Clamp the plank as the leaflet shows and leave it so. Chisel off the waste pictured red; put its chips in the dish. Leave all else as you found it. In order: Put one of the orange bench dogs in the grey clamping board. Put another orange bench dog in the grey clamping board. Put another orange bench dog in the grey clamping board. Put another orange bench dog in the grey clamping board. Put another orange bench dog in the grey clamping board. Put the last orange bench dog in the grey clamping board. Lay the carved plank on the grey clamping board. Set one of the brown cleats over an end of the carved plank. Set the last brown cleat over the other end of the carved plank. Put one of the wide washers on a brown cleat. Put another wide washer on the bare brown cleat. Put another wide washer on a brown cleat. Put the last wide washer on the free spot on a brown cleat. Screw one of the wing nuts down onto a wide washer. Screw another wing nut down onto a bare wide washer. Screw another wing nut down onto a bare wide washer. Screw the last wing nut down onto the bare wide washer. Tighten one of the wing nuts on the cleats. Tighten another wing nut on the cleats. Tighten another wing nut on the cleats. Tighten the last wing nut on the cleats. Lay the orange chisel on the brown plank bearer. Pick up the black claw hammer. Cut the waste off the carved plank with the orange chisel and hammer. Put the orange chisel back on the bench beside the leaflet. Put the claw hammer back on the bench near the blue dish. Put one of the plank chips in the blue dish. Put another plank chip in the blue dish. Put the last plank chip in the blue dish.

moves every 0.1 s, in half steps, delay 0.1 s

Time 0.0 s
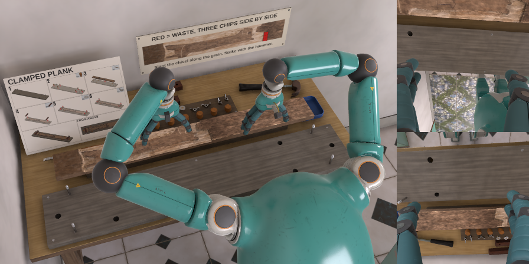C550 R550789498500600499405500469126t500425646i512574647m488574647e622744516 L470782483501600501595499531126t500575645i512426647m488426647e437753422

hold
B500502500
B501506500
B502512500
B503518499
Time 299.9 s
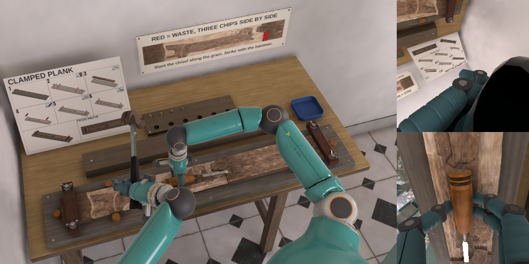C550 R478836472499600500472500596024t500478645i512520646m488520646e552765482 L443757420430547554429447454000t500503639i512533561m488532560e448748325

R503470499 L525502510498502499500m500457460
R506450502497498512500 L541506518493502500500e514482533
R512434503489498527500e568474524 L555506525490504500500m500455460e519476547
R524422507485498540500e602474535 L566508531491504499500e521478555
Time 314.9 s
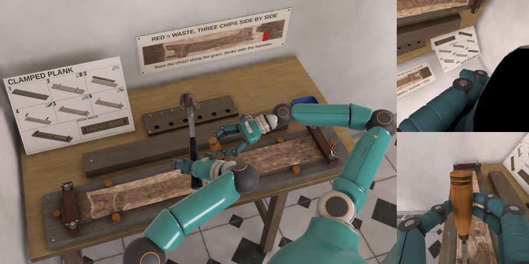C550 R511796479412536470469502595024t500478644i512520646m488520646e635768480 L482757437431547555428448454000t500504640i512533561m488532557e465736356

Rt500528487 Lm500456462
R502500501499500502500 Lm500457462
L503502499501500498500m500459460
R502500501501500503500 L532592510470510501500m500456462
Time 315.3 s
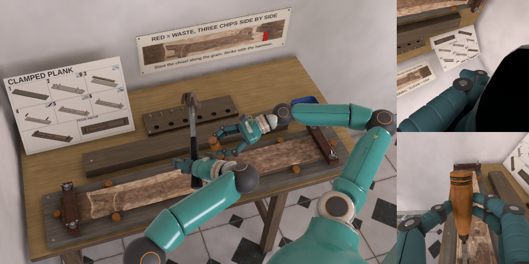C550 R511796479411535470469502595024t500478644i512520646m488520646e636768480 L482757437431547555428448454000t500504640i512533561m488532557e466736356

L570712521428524502500m500457463e522560602
L549652517448518501500m500458462e516542569
L489466498513496499500m500456463e495488479
L455348481552484494500m500456462e478456425
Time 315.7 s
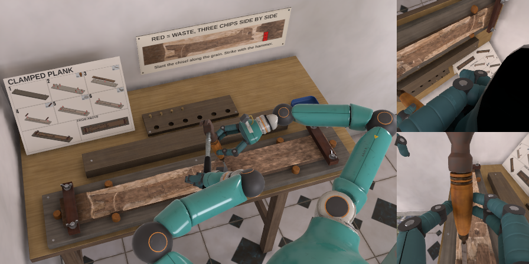C550 R511797480411535470469502595024t500478644i512520646m488519646e636768480 L490783441435561545426436480000t500504640i512533561m488532557e468741367

L453342480558484493500m500457463e480462426
L470408491537490496500m500459460e489480456
L488460499518496498500m500456463
L499494502m500457463
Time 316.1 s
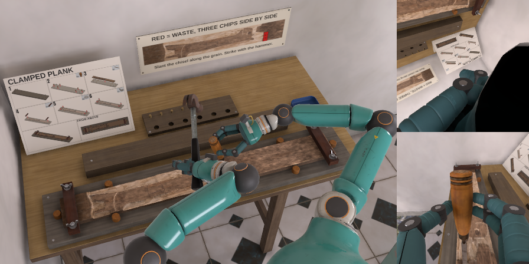C550 R511796479411535470469501595024t500478644i512520646m488519646e636768480 L482757437431548555428448454000t500504640i512533561m488532557e465736356

L503494499m500458462
Lm500455463
Lm500456462
R500500500 Lm500457463
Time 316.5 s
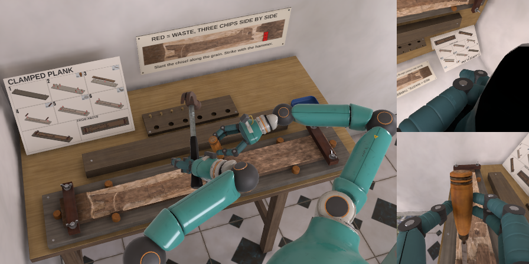C550 R511796479411535470469501595024t500478644i512520646m488520646e636768480 L482756437431547555428448454000t500504640i512533561m488532557e466736356

Lm500459460
Lm500456463
Lm500457463
R501498498 L502502497500500500500m500458462
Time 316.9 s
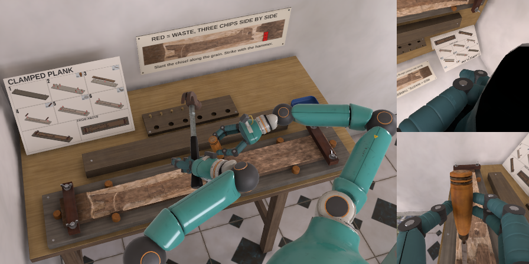C550 R511796479411535470469501595024t500478644i512520646m488519646e636768480 L482757438431547555428448454000t500504640i512533561m488532557e466736356

R501492498 L508514496496502499500m500455463
R501488498 L516528494488504499500m500456462
R503490495 L522542489480508501500m500457463
R506492492 L526552486474508502500m500459460
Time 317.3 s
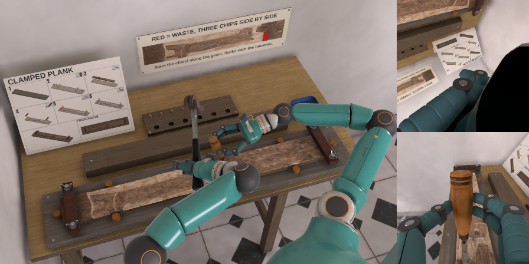C550 R511795478411535470469501595024t500478644i512520646m488520646e636768479 L484761436432551553427444461000t500504640i512533561m488532557e466737358

R505496489500498500500 L526552486474508502500m500456463
R503498488502498501500 L526548491477508501500m500457463
R505498486 L521542495486506500500m500458462
R506498487 L517536497496502499500m500456463
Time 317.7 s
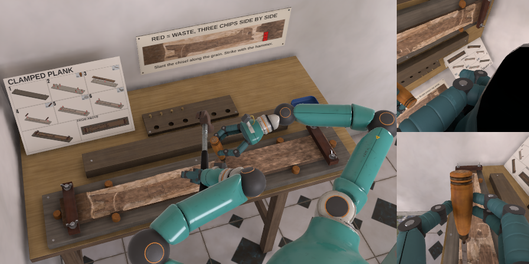C550 R512794476411534470468500595024t500478644i512520646m488520646e637768478 L490773434434559546427435478000t500504640i512533561m488532557e468739364

R505500489 L513530499501500498500m500456462e502506511
R503500492503498499500 L510526500m500457463e502506508
Lm500459460e499504502
R501500498500500500500 Lm500456463
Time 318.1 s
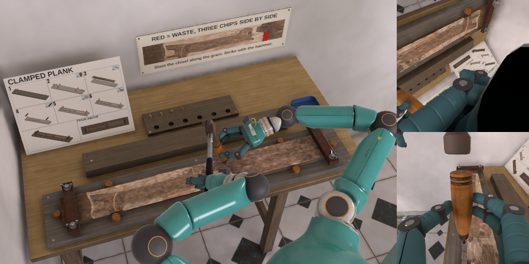C550 R513794474411535469467499594024t500478644i512520646m488519646e638768478 L492780434434560544427435480000t500504640i512533561m488532557e469740366

Lm500457463
Lm500458462
L500492500507500497500m500456463
R498504499 L495476497513498499500m500456462
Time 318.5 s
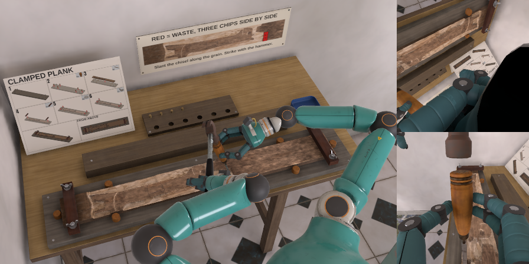C550 R513794474411535469467499594024t500478644i512520646m488519646e638768478 L492780434434560545427435479000t500504640i512533561m488532557e469740366

R497506498 L489458495521494497500m500457463
R498504496 L486438493528492495500m500459460
R499504497 L484430492532492495500m500456463
R500504500 L484426492534492496500m500457463
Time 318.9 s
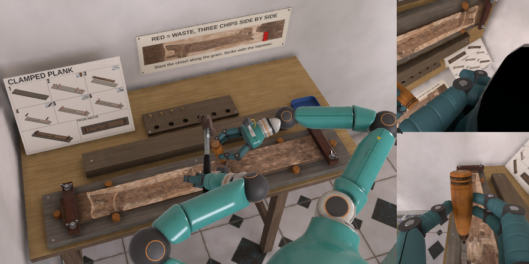C550 R512795474411535469467499594024t500478644i512520646m488519646e638768478 L489770433432555549427439468000t500504640i512533561m488532557e467737360

R500504500 L486436493530492499500m500458462e494482467
R500504500 L486450495524494500500m500456463e496486473
L492468497517496500500m500456462e497492483
L497484498m500457463e497498491
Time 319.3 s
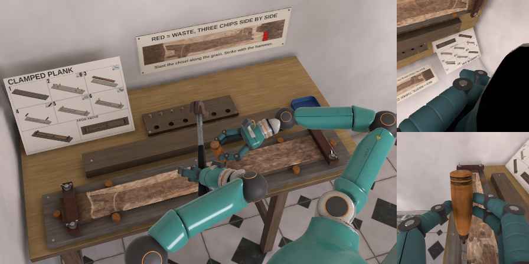C550 R512796474411535470467499595024t500478644i512520646m488519646e638768478 L486758432430545555429447454000t500504640i512533561m488532557e466734355

Lm500459460e498500496
L502498501504500498500m500456463
Ri500476490 Lm500457463
L517548504486506500500m500458462
